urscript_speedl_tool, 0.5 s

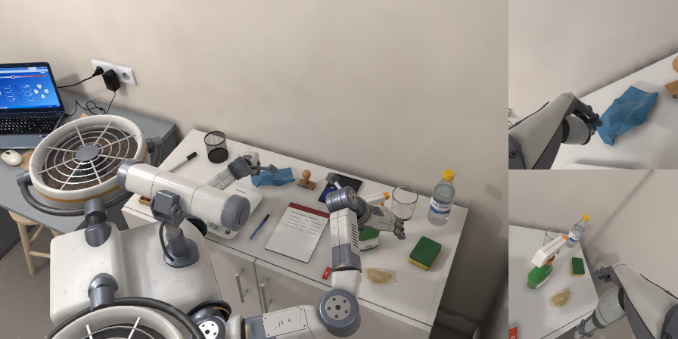R 214 1070 807, 0 100 0, 96 0 29, 96, tips 15 -12 123, 21 106 124, 4 106 125, -13 107 122, -28 104 102. L -122 1255 1251, 2 98 21, -14 21 -97, 0, tips 16 -55 118, 25 -51 125, 5 -42 118, -10 -44 54, -22 -43 49. Camera 1303, -7 70 71, 100 10 0

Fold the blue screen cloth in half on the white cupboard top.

speedl(in_tool([0.000, 0.000, 0.000, 0.00, 0.00, 0.00]), a=5) # right
rq_move(0) # right
set_thumb([0.000, 0.000, 0.000]) # right
set_index([0.000, 0.000, 0.000]) # right
set_middle([0.000, 0.000, 0.000]) # right
set_ring([0.000, 0.000, 0.000]) # right
set_little([0.000, 0.000, 0.000]) # right
speedl(in_tool([0.018, 0.012, 0.001, -0.27, -0.04, -0.45]), a=5) # left
rq_move(201) # left
set_thumb([-0.003, 0.038, 0.003]) # left
set_index([0.005, -0.029, 0.005]) # left
set_middle([-0.002, -0.025, 0.003]) # left
set_ring([0.000, 0.007, 0.023]) # left
set_little([0.001, 0.008, 0.020]) # left
